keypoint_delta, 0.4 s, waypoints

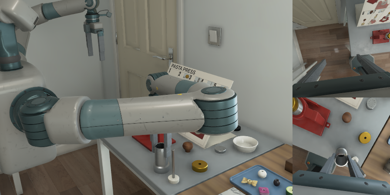R 29 573 985, 0 100 0, 74 0 -67, 47. L -265 331 1525, 0 100 0, 54 0 -84, 128. Base. Camera 651, -1 35 94, 100 4 0

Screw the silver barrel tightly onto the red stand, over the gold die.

R499471506507500491494500508 L500500500500500500500500500 B500500500
